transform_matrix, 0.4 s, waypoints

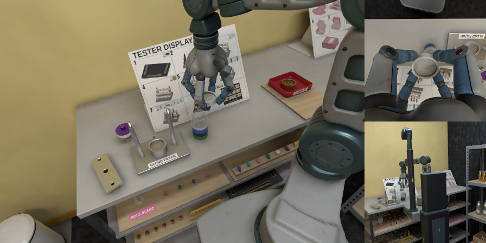R 426 76 184, 0 0 -100, 57 82 -1, 50, tips 0 -34 157, 34 0 157, 0 35 157, -35 0 157. Base. Camera -35 208 553, 72 -7 -69, -20 -97 -11
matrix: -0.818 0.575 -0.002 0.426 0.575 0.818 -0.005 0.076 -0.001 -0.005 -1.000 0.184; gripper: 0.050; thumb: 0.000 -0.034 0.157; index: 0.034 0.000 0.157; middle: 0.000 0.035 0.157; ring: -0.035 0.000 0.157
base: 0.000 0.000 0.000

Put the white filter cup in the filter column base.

matrix: -0.820 0.573 -0.004 0.411 0.573 0.820 0.000 0.237 0.003 -0.002 -1.000 0.214; gripper: 0.035; thumb: 0.000 -0.022 0.153; index: 0.016 0.000 0.150; middle: 0.000 0.016 0.151; ring: -0.016 0.000 0.150
